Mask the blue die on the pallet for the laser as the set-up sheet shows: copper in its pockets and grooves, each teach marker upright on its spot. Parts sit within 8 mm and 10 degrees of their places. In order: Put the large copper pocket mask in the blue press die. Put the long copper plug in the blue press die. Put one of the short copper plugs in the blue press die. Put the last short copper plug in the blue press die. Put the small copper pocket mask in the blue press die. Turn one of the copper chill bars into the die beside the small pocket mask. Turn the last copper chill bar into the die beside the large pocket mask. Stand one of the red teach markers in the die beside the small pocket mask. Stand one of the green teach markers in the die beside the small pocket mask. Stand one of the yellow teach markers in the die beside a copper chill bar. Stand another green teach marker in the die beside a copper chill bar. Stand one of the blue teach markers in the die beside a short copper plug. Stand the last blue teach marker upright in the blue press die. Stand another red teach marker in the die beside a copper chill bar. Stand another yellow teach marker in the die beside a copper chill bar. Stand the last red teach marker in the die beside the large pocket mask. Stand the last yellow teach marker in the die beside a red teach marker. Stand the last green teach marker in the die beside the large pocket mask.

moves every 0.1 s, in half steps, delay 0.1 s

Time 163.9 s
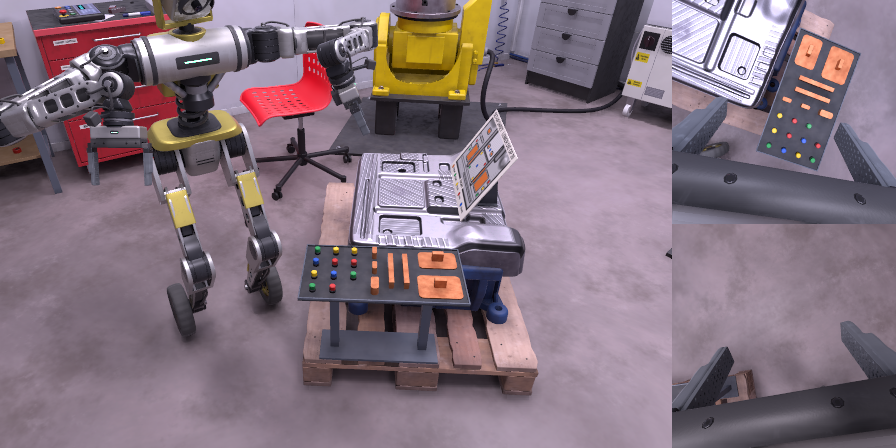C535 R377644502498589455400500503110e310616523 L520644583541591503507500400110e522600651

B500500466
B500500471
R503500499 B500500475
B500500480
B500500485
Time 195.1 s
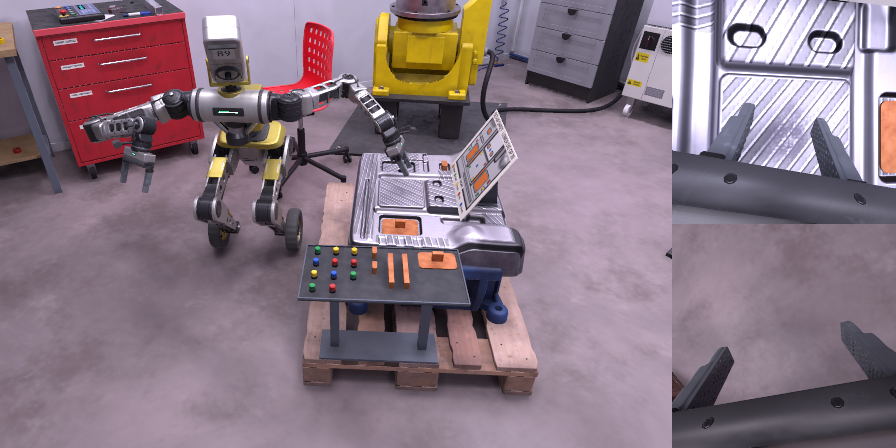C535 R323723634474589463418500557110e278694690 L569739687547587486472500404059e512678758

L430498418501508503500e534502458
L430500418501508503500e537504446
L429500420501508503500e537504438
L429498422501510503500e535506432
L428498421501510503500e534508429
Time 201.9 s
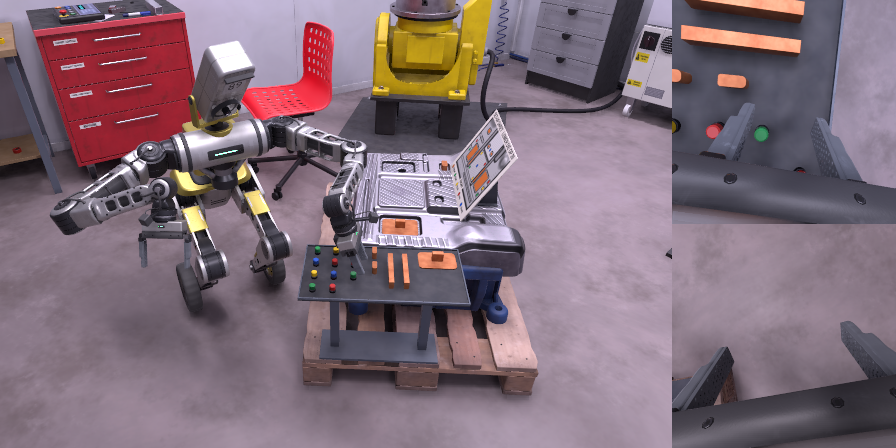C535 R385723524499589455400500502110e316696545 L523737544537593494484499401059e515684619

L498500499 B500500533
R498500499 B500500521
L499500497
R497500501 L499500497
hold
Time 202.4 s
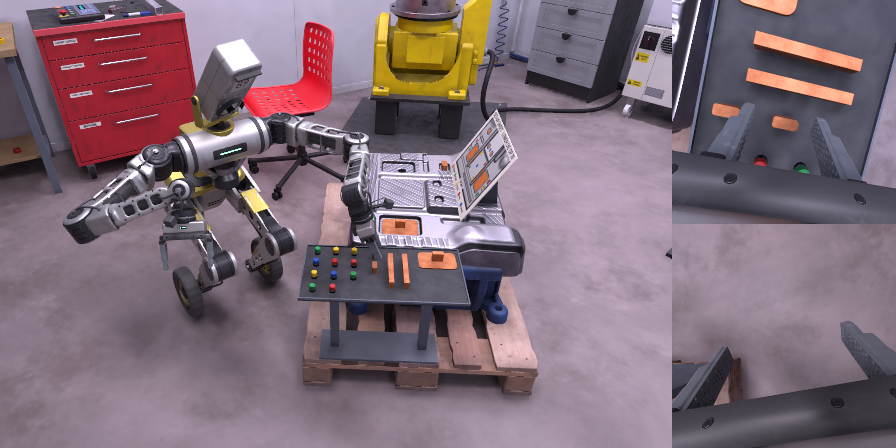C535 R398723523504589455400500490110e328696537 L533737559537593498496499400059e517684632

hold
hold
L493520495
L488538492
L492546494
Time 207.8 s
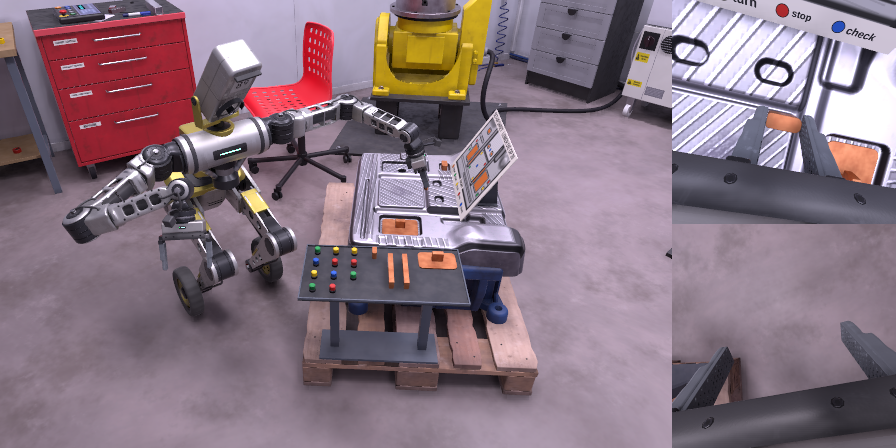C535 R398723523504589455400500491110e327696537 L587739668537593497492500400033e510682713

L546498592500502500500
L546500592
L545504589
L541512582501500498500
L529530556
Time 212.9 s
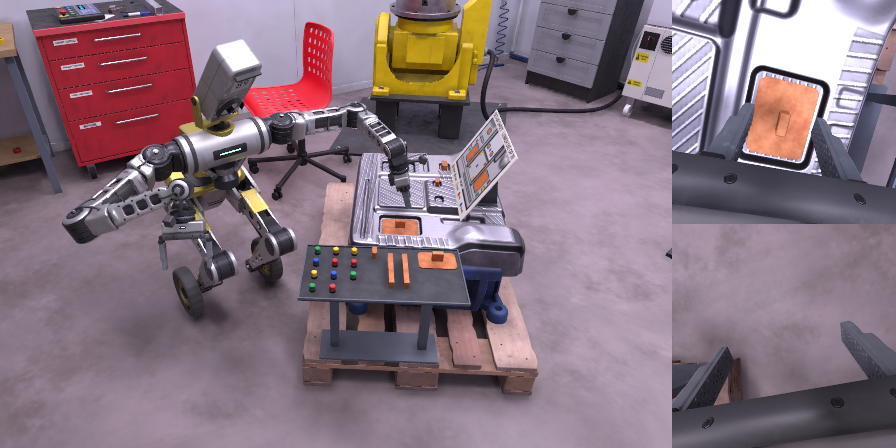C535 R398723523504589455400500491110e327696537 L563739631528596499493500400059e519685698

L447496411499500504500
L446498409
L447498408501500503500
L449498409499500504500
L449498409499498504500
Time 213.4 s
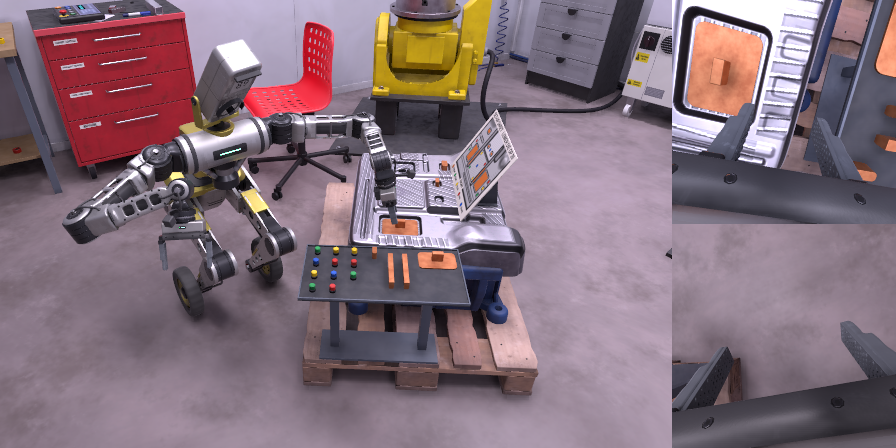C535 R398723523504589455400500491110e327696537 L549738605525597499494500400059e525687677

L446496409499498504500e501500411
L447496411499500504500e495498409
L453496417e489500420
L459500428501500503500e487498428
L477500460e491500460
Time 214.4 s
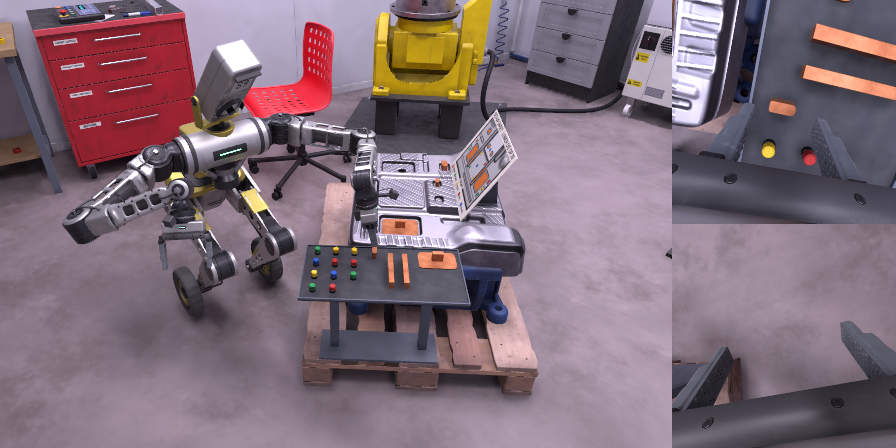C535 R398723523504589455400500491110e327696537 L531737576520598499495500400059e524688648

L500538500
L500544500
L500540500
L500534500
L502526501
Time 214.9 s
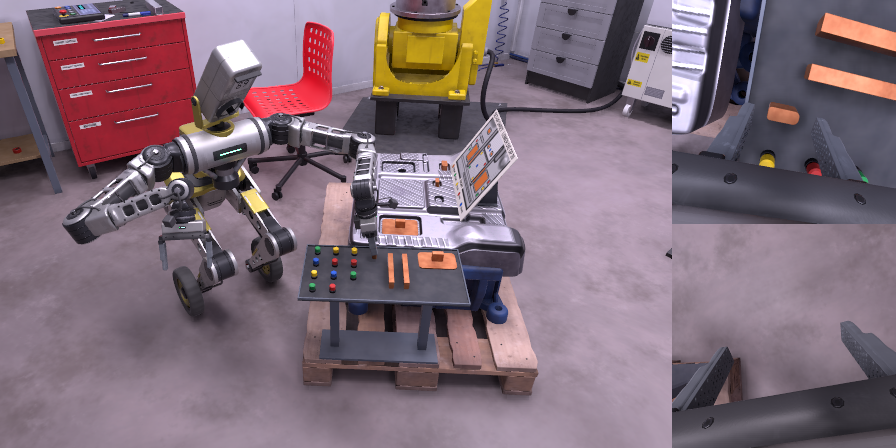C535 R398723523504589455400500491110e327696537 L531746575520598499495500400059e523692648

L500514500
hold
hold
L500500500500500500460
L500500500500500500460
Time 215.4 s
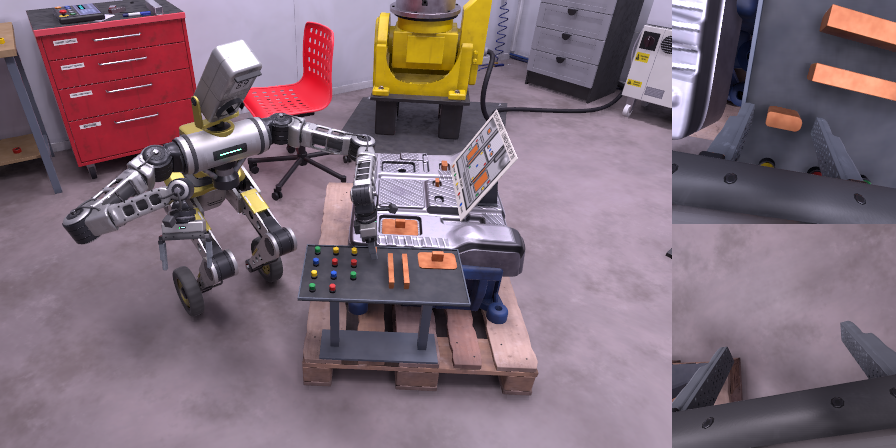C535 R398723523504589455400500491110e327696537 L532750575520598499495500400059e523694648

L500500500500500500460
L500500500500500500467
L500496500
L500482500
L500464500
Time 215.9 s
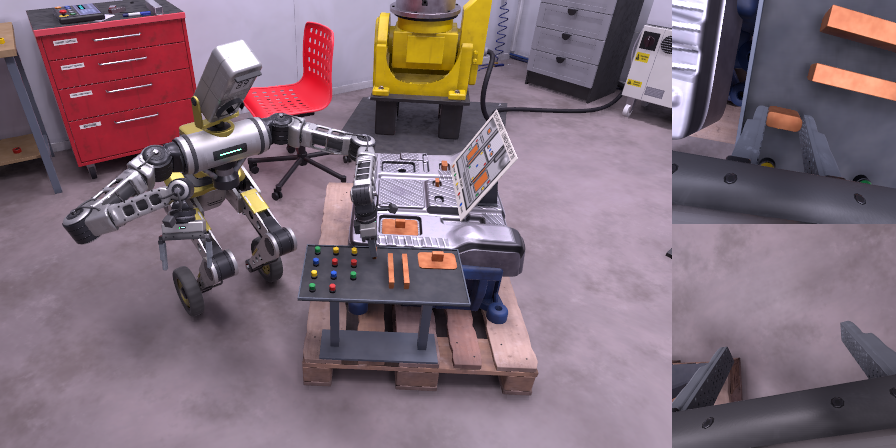C535 R398723523504589455400500491110e327696537 L532749576520598500495501400033e523693648

L500454500
L500454500
L501470498
hold
L500500500
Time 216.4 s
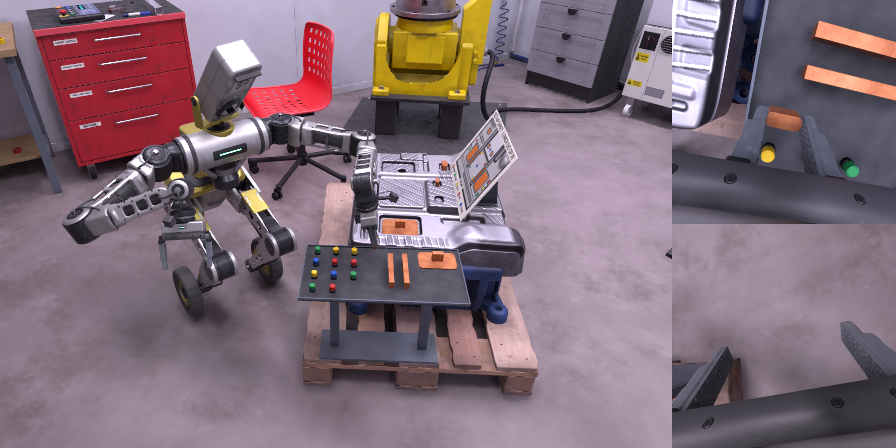C535 R398723523504589455400500491110e327696537 L532740575520598499495500400033e523690648

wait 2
L504500505
L521496526
L538492550e511490554
L551494571e512490574
L558498581500502500500e509490582
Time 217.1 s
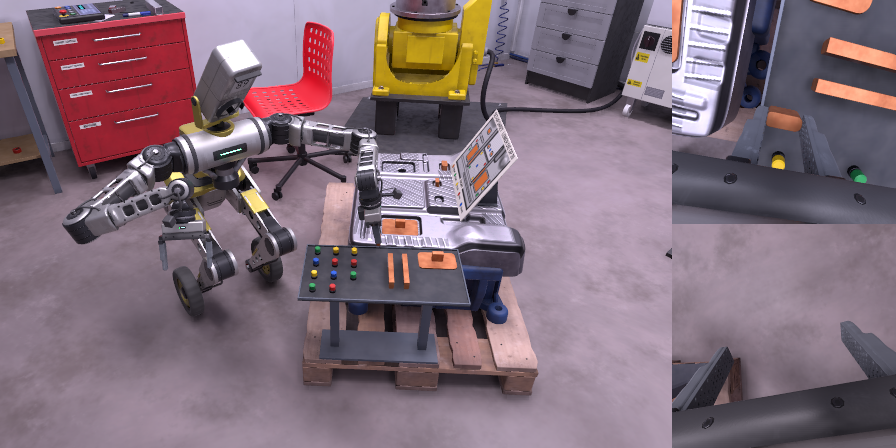C535 R398723523504589455400500491110e327696537 L536739581520598499495500400033e525689654

L560500585
L562498583
L563500585500500500500
L563500585
L560500585
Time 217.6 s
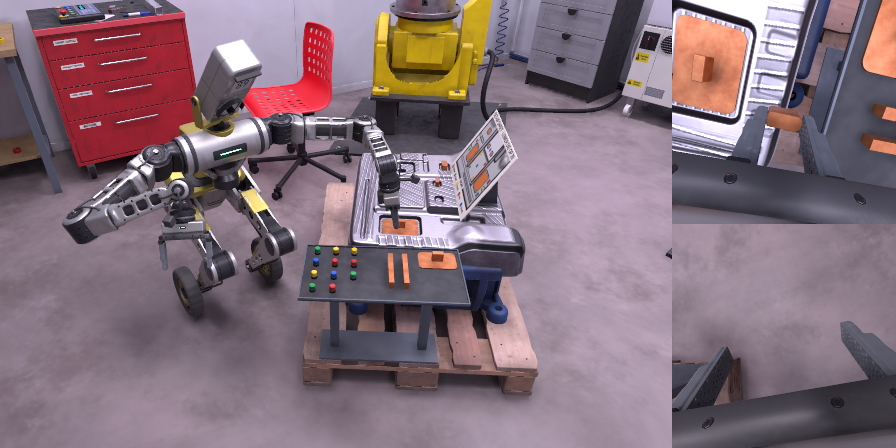C535 R398723523504589455400500491110e327696537 L553739604520598499494500400033e525687675

L560500585500502500500
L562498583
L562498583
L562500583
L563500585501502498500
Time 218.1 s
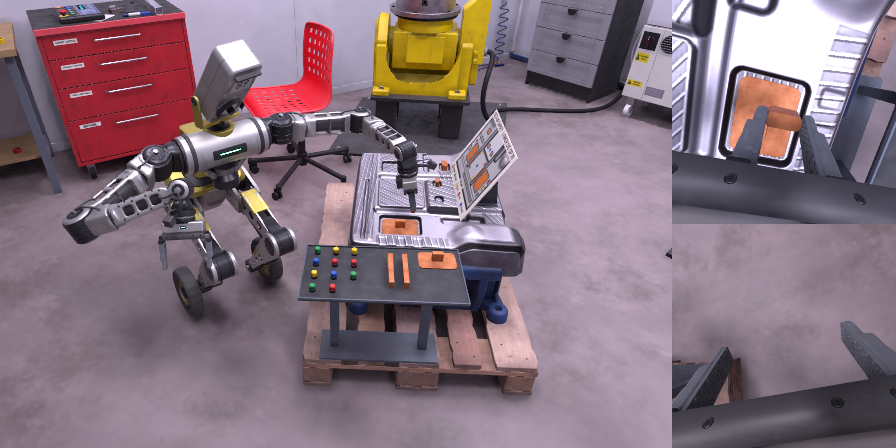C535 R398723523504589455400500491110e327696537 L570739628520598498493500400033e522686691

L562500586
L560500585
L562498583
L562500583
L560504582500502500500
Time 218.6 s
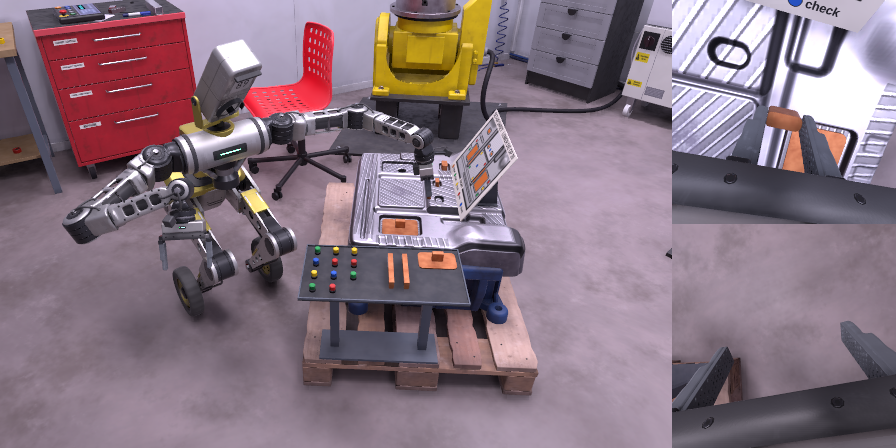C535 R398723523504589455400500491110e327696537 L587739652520598498492500400033e519685697

L556510577
L539530553
L519546525
L508534510501500498500
hold
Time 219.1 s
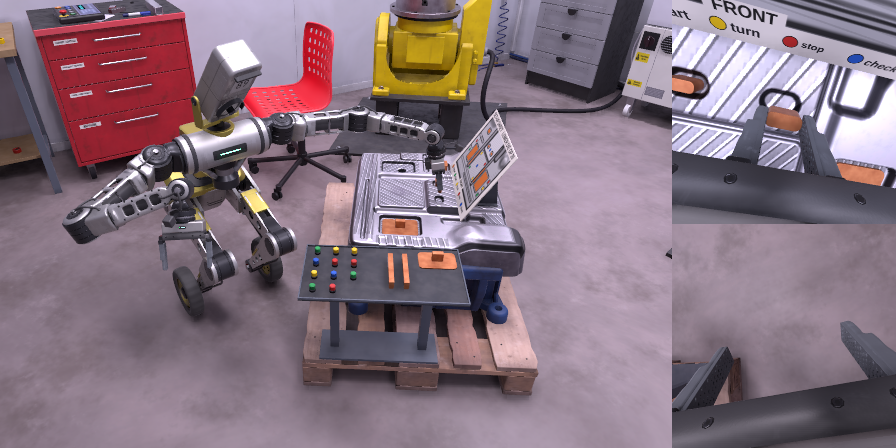C535 R398723523504589455400500491110e327696537 L599746669520598498491500400033e521687694

hold
L499500497
L499502497e503492499
L499518497
L500534500
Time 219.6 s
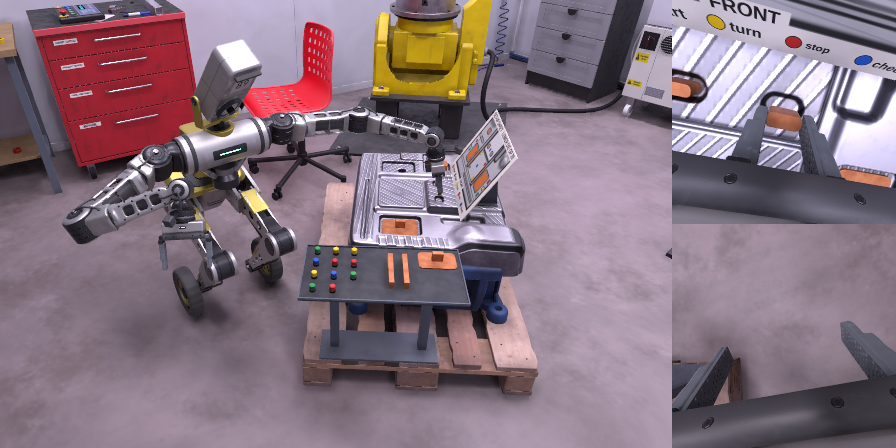C535 R398723523504589455400500491110e327696537 L599747669520598498491500400033e521687694

L500542500
L500534500
L500526500
L500518500
L497512501
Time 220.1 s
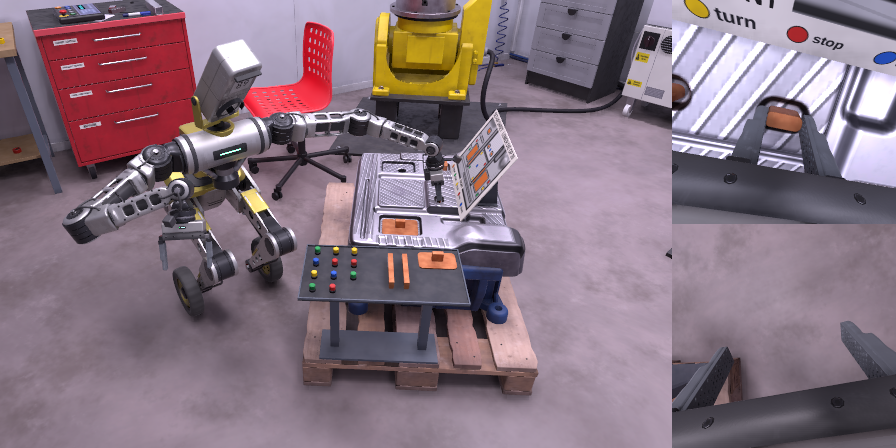C535 R398723523504589455400500491110e327696537 L600756669521598498491500400033e521689693

hold
hold
L500502500500500500500
hold
hold
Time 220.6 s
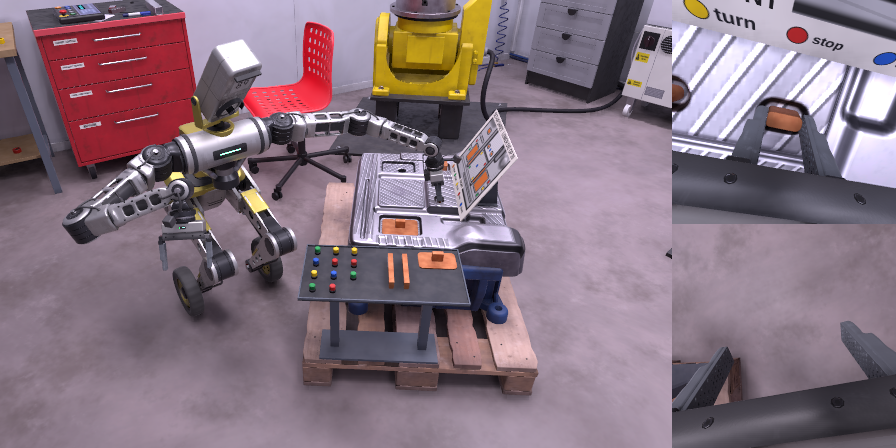C535 R398724523504589455400500491110e327696537 L600756669521598498491500400033e521689693

hold
L500500500
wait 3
L500500500500500500514
L500500500500500500512
hold
hold
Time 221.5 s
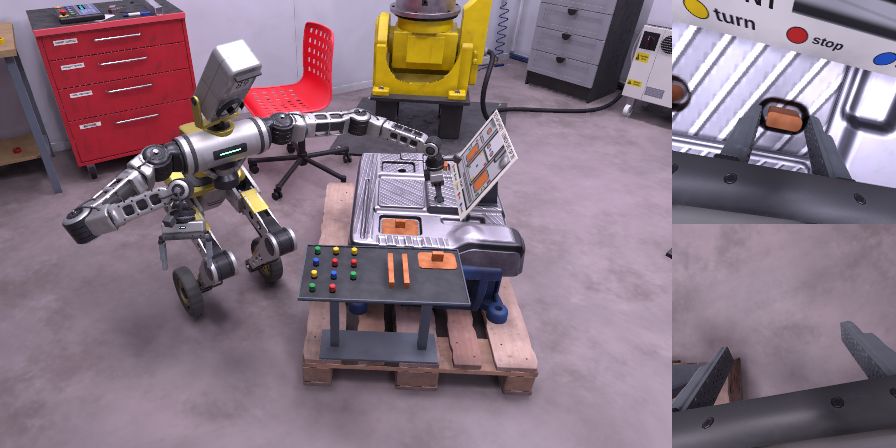C535 R398723523504589455400500491110e327696537 L600756669521598498491500400045e521689693

L500496500
L499482502501500503500
L498462499
L497438486500500500500
L494428469499500497496
L489450439500500493500
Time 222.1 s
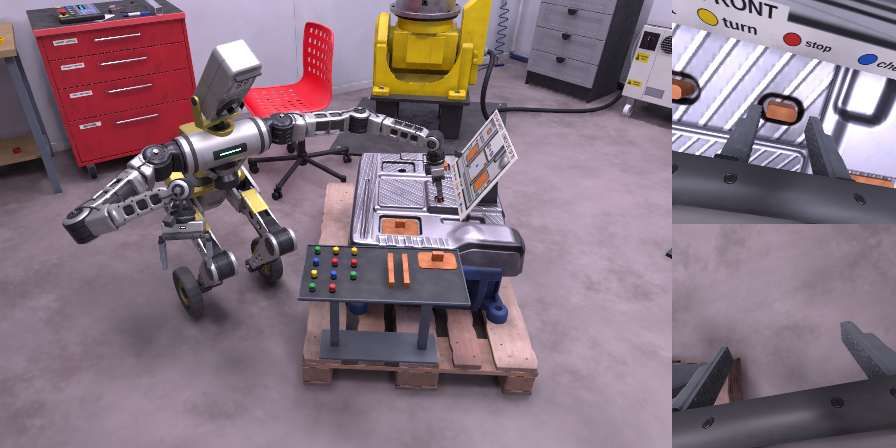C535 R398723523504589455400500491110e327696537 L599748668520598498491500400045e521687694

L484480414500500490500
L483494401498500489500
L484496399498498489500
L484496399500498490500
L481496400500500490500
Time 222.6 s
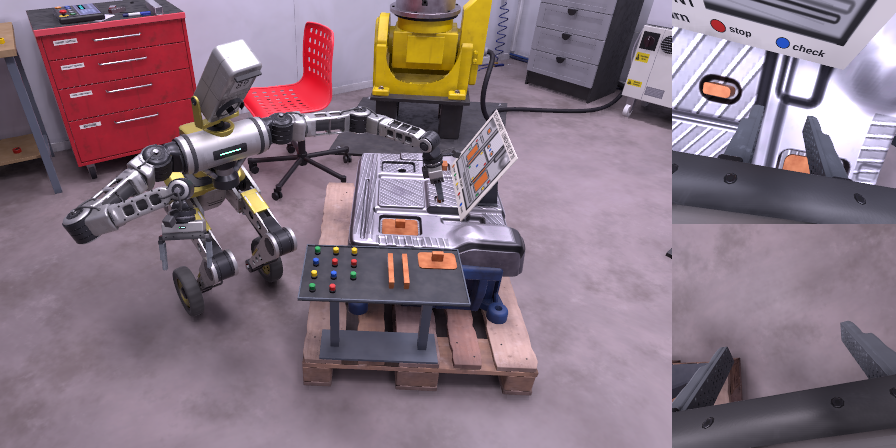C535 R398723523504589455400500491110e327696537 L596741645529596497492500400041e522686690

L481496400498500489500
L483496401498498489500e511498449
L483496401500498490500
L483496401500500490500
L483498401498500489500
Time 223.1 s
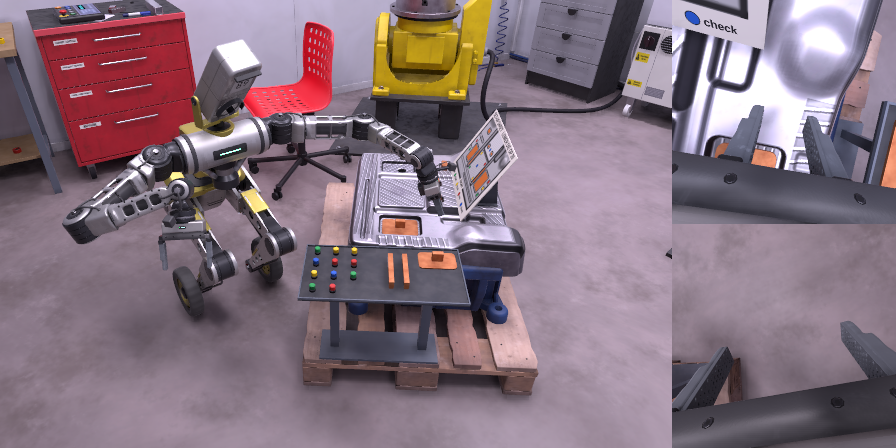C535 R398723523504589455400500491110e327696537 L591739617539592497493500400041e525687676

L483496401498500489500
L483496401501500488500
L483496401501498488500
L483496401498498489500
L482496403498500489500
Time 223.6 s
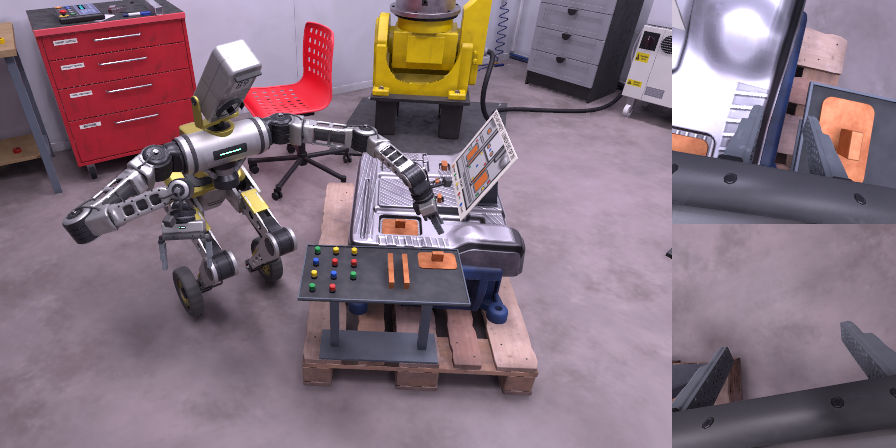C535 R398723523504589455400500491110e327696537 L586739589548587497494501400041e525689654

L483496408500500490500
L486496425500500490500
L492498458
hold
hold
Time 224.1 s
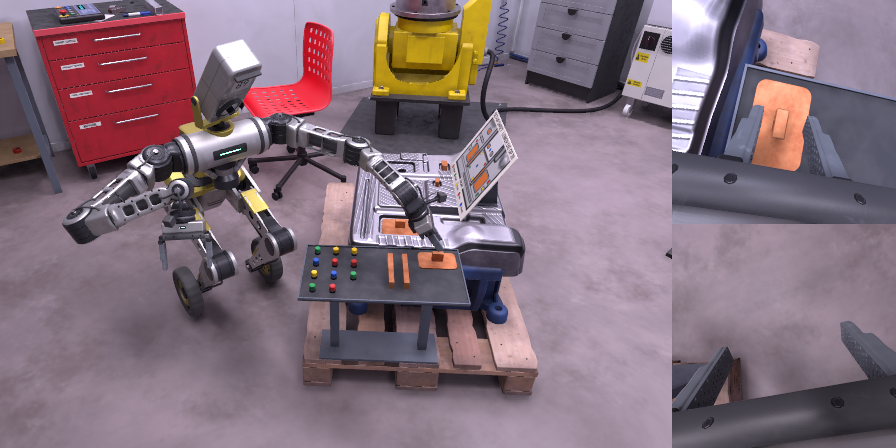C535 R398723523504589455400500491110e327696537 L582738568556583497494500400041e518689634

hold
L500500500
L500504500
L500522500
L500538500
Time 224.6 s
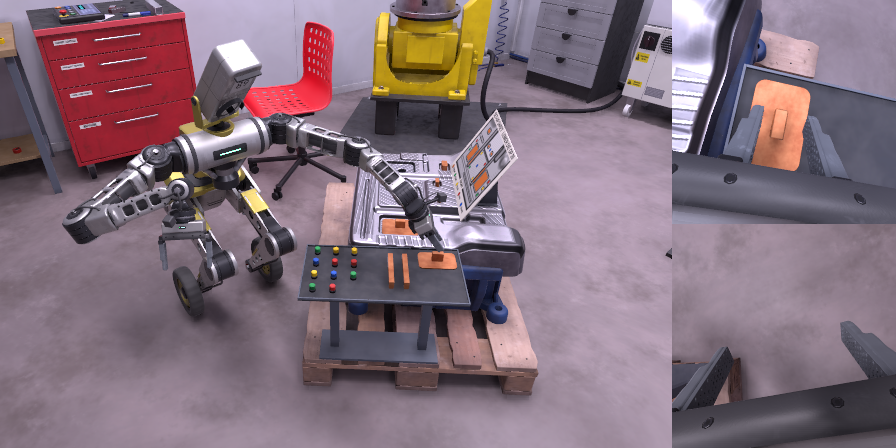C535 R398723523504589455400500491110e327696537 L582738568556583497494500400041e518690634

L500544500
L500540500
L500534500e496508495
L500524500
L500512500
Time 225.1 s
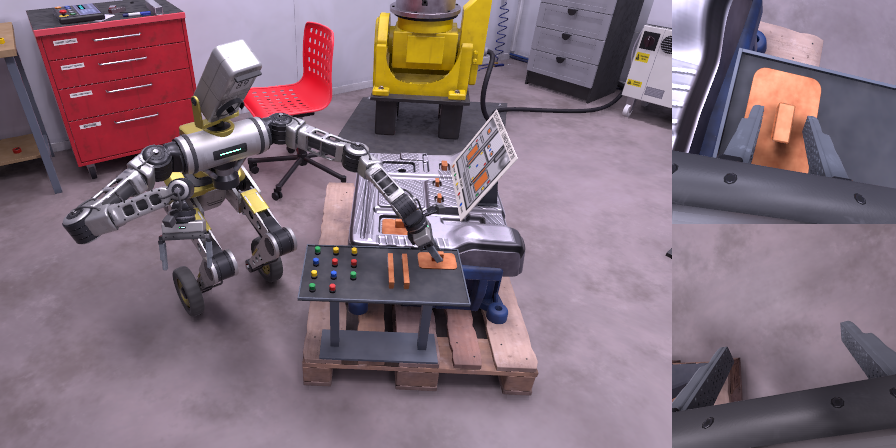C535 R398723523504589455400500491110e327696537 L582749568556583497494500400041e517694633

hold
hold
L500500500500500500460
hold
hold
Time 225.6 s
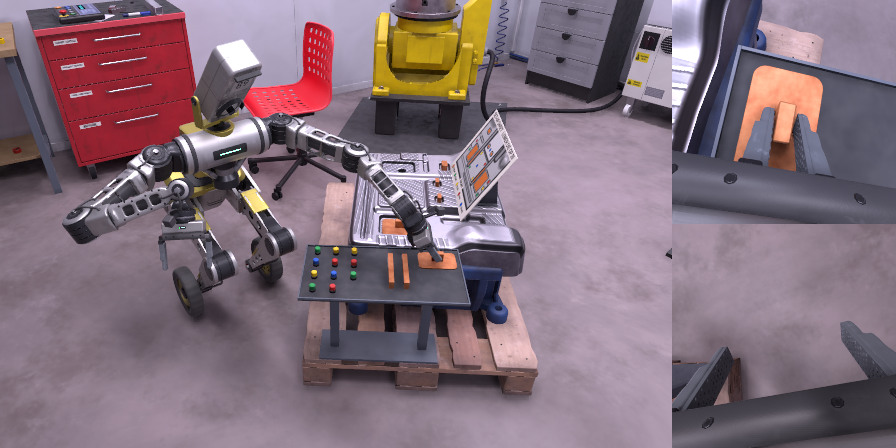C535 R398723523504589455400500491110e327696537 L582750568556583497494500400016e517694632

hold
L498496499
L498482499
L501464498
L503448499
L498446499
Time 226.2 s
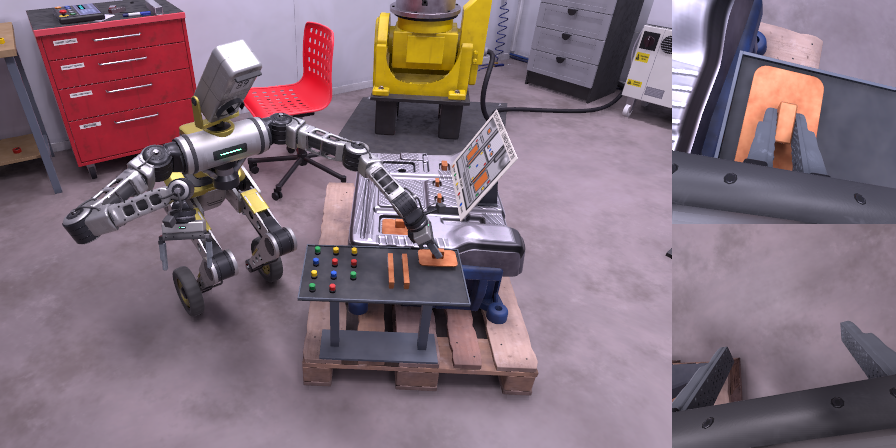C535 R398723523504589455400500491110e327696537 L582746568555583497494500400016e517693633

L498464499
hold
hold
L500496500
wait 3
L500494500
hold
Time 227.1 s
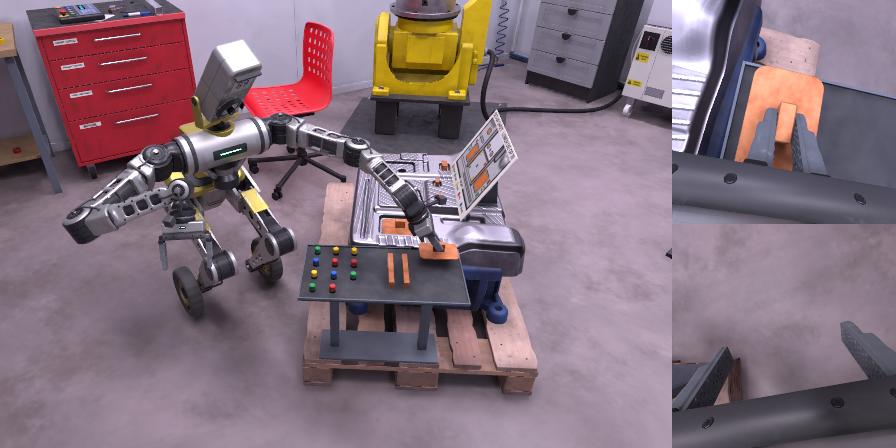C535 R398723523504589455400500491110e327696537 L582740568555583497494500400016e518690634

hold
L499494504
L498488528
L497482554
L495486574
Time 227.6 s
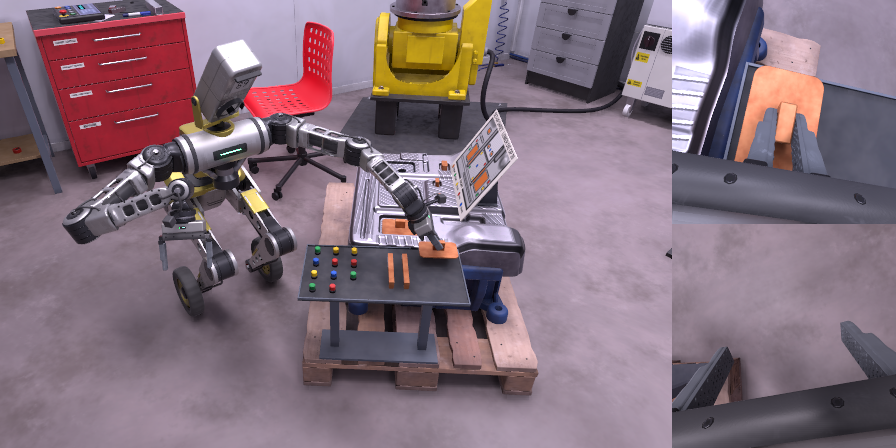C535 R398724523504589455400500491110e327696537 L582739571555583497494500400016e520690637

L492494586e526490603
L493496599
L492496604500500500500
L491498605
L491498605
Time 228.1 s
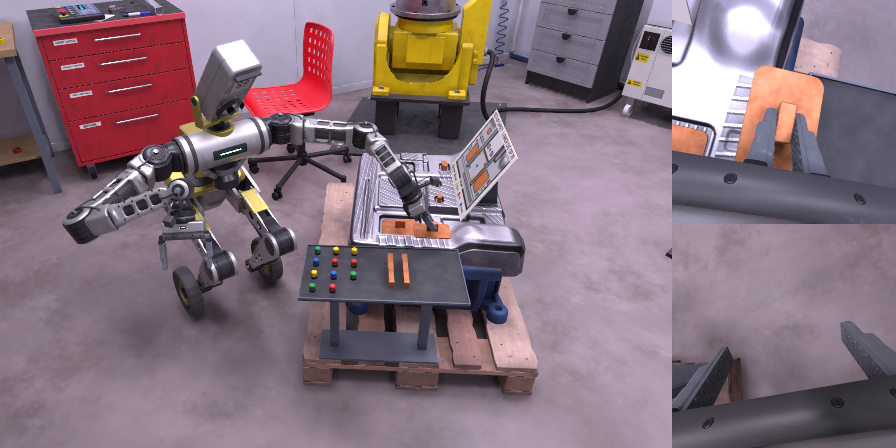C535 R398723523504589455400500491110e327696537 L581737592556583497494500400016e526688665

L492496606
L492496606
L491496605500502500500
L492496604
L494496605
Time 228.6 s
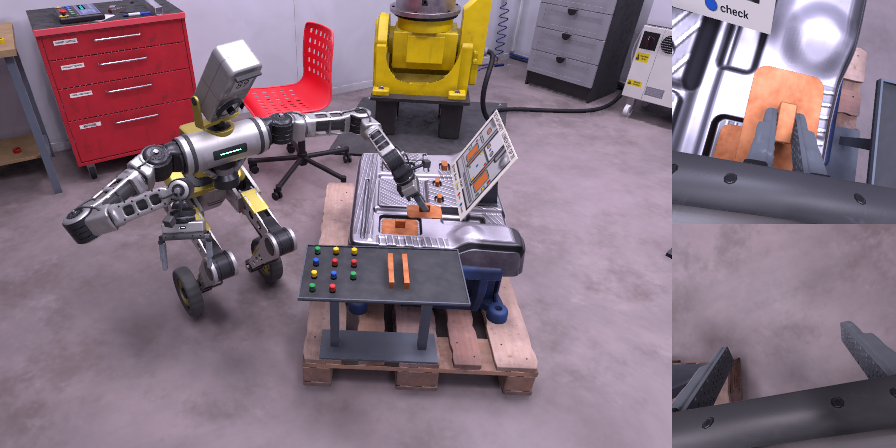C535 R398723523504589455400500491110e327696537 L578738624556583496493500400016e521686693

L491496605
L491498605
L492496604e446484572
L492496604e440488566
L490496602
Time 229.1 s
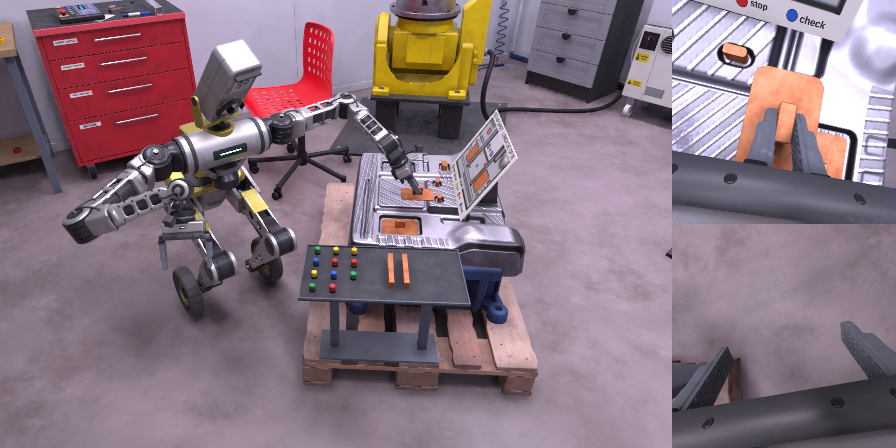C535 R398723523504589455400500491110e327696537 L576738653555583496493500400016e507681716

L491496605
L492496604501502498500
L492498604e435486542
L492496604e440494534
L491496605
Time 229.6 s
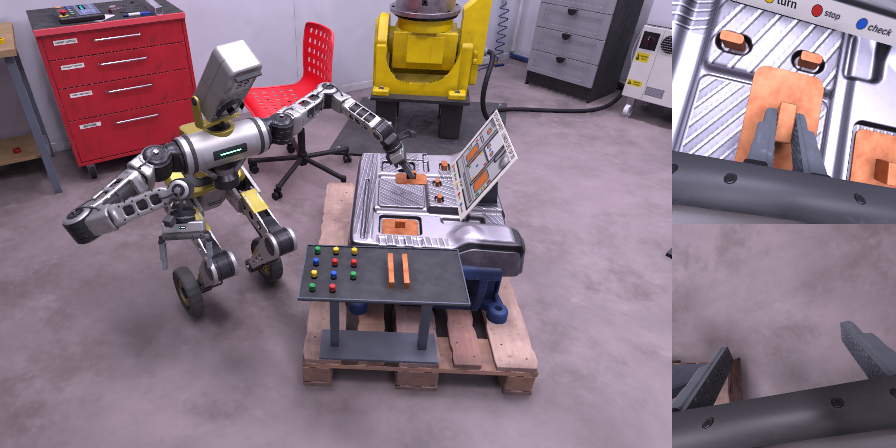C535 R398723523504589455400500491110e327696537 L573738682556583495492500400016e489676731

L491496605
L491496605
L492496604e458502515
L492496604e458510515
L492494604e465516512
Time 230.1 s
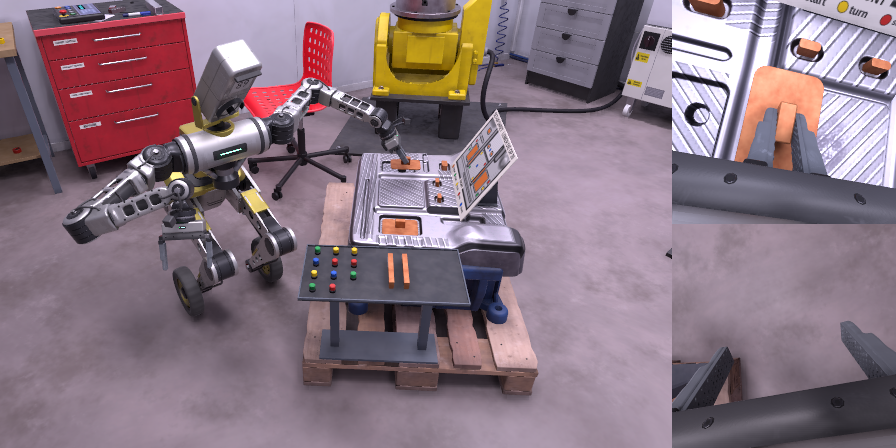C535 R398724523504589455400500491110e327696537 L571738711555583495492500400016e474675737

L491496605
L491502601503502499500
L494524583
L496550558
L498564530
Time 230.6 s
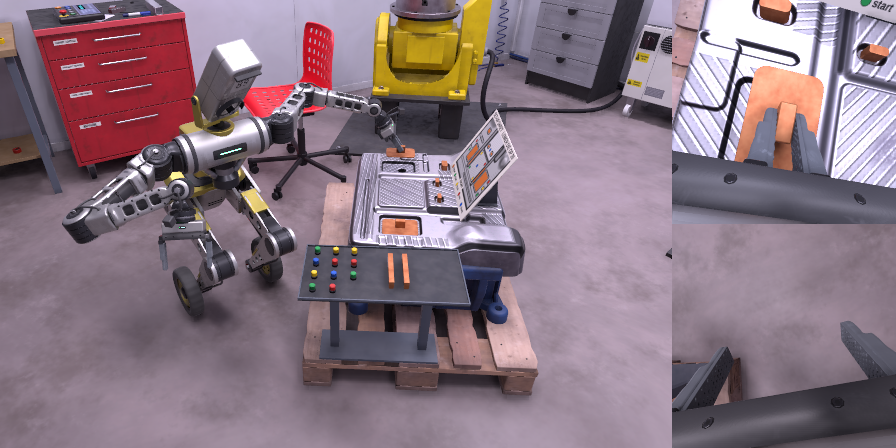C535 R398723523504589455400500491110e327696537 L569740738555583495491500400016e468681739

L499564509
L498556499500500500500
L499546497
L498534499
L498522499
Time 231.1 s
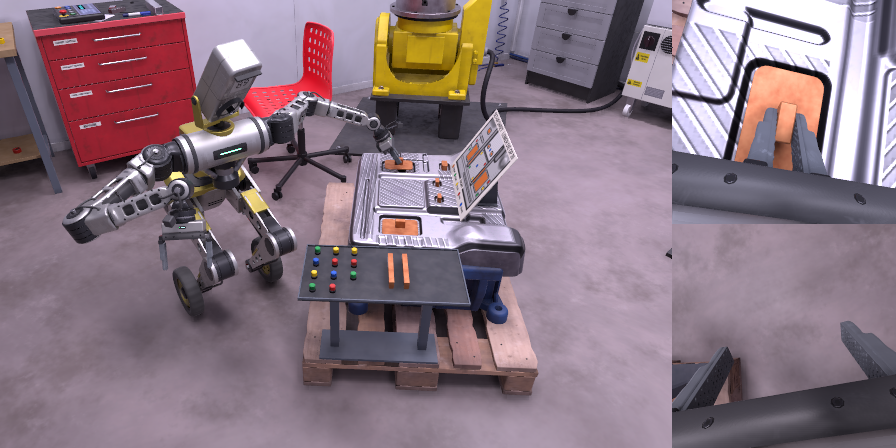C535 R398723523504589455400500491110e327696537 L569756742555583495491500400016e470689739

L500508500
hold
L498496499
hold
L500500500500500500516
hold
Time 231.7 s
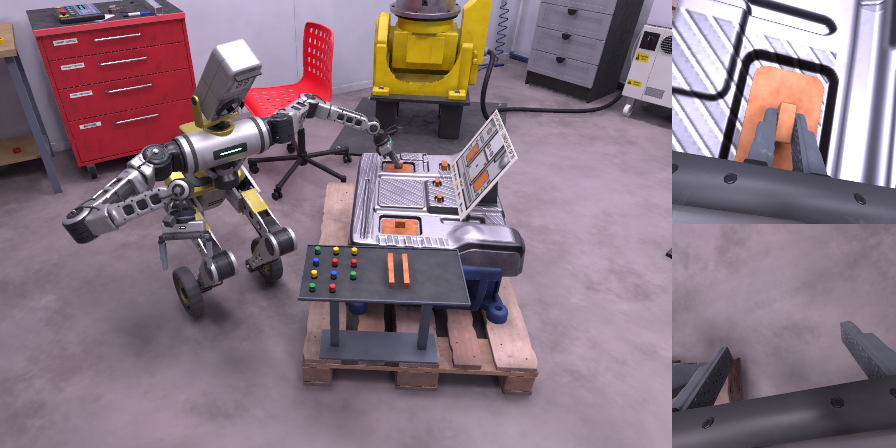C535 R398723523504589455400500491110e327696537 L569761742555583495491500400016e471691738

hold
hold
L499496502
L499474502
L498448499
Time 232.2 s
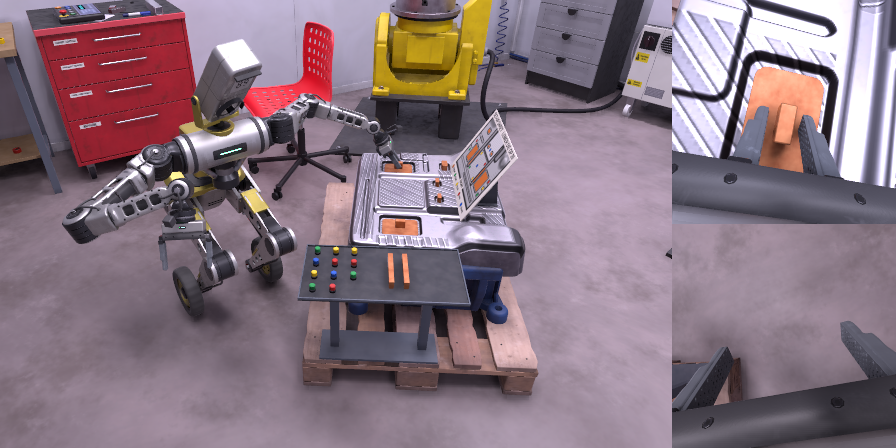C535 R398723523504589455400500491110e327696537 L569760742555583495491500400032e471691738

L499424497500502500505
L499414487499504502500
L494432452501510503500
L490462416501518503497
L488484397499524504500
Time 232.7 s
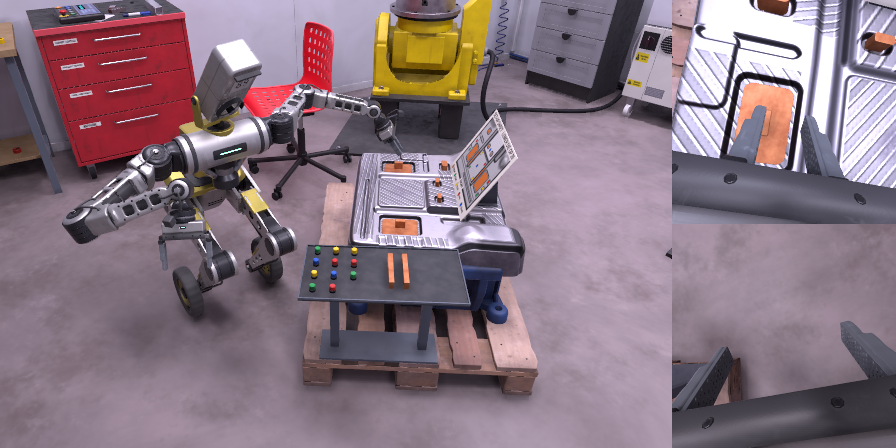C535 R398723523504589455400500491110e327696537 L568741735554584492485500401036e468681740

L486494393501526506500
L485498391501526506500
L485500391501524506500
L485500391501524506500e527496492
L485498391501526506500e534500489
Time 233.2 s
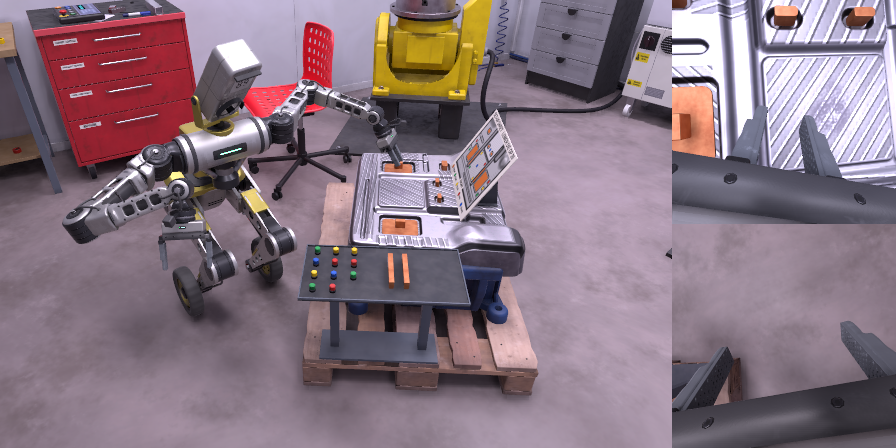C535 R398723523504589455400500491110e327696537 L564740705547586481462500407034e471676738

L485498391501526506500e538498487
L485498391502526504500e546500483
L485498391502526504500
L485498391502524504500
L484500392502524504500
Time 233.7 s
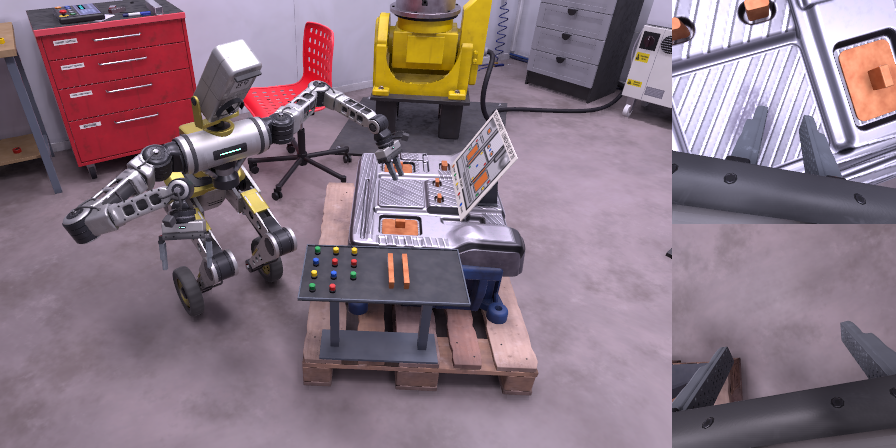C535 R398723523504589455400500491110e327696537 L560739674537589473441500419034e483676734

L486498393502526504500
L484498392502526504500
L483498394502524504500
L485498395505524503500
L486498393505524503500
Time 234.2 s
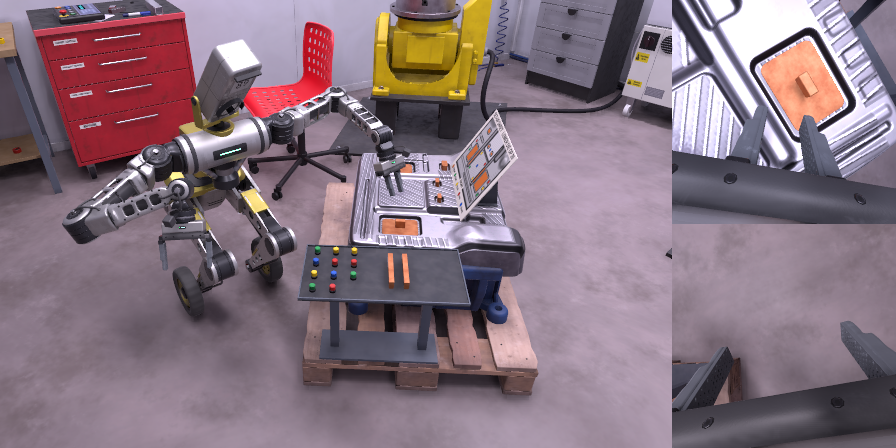C535 R398723523504589455400500491110e327696537 L556739647528591468425500434034e500678723

L484498392503526502500
L485498395503526502500
L486498393503524502500
L486498393503524502500
L485496395503526502500
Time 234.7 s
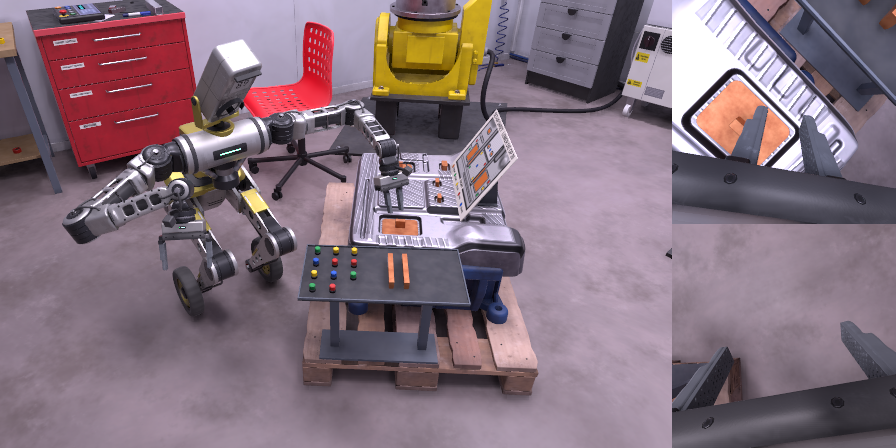C535 R398723523504589455400500491110e327696537 L552738615516593467410500456034e517684703

L485496395504526501500e536508401
L486498393504524501500
L485498395504524501500
L485498395504524501500
L486496393504524501500
